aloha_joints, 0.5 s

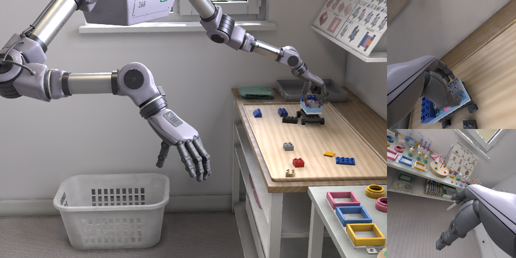R joints -24 51 126 27 -58 32, 397 -406 255, 0 0 -100, 100 0 0, 96, tips 15 -12 123, 26 105 124, 5 106 125, -16 106 122, -40 102 103. L joints 4 46 54 50 -30 0, 403 715 105, 3 2 -100, -89 -46 -3, 44, tips 15 -17 124, 23 -77 125, 5 -77 125, -11 -40 66, -27 -38 60. Torso joints 736. Base. Camera 921 -1344 732, -44 83 -34, 89 46 -1
[0.063, 0.811, 0.944, 0.880, -0.531, 0.004, 0.46, 0.015, -0.017, 0.124, 0.023, -0.077, 0.125, 0.005, -0.077, 0.125, -0.011, -0.040, 0.066, -0.027, -0.038, 0.060, -0.411, 0.885, 2.196, 0.464, -1.019, 0.560, 1.00, 0.015, -0.012, 0.123, 0.026, 0.105, 0.124, 0.005, 0.106, 0.125, -0.016, 0.106, 0.122, -0.040, 0.102, 0.103, 0.736, 0.000, 0.000, 0.000]

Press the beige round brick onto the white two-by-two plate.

[-0.123, 0.871, 1.254, 0.848, -0.571, 0.114, 0.46, 0.015, -0.017, 0.125, 0.023, -0.077, 0.125, 0.005, -0.076, 0.126, -0.011, -0.040, 0.066, -0.027, -0.038, 0.060, -0.412, 0.886, 2.196, 0.464, -1.018, 0.561, 1.00, 0.015, -0.012, 0.123, 0.026, 0.105, 0.124, 0.005, 0.106, 0.125, -0.016, 0.106, 0.122, -0.040, 0.102, 0.103, 0.736, 0.000, 0.000, 0.000]
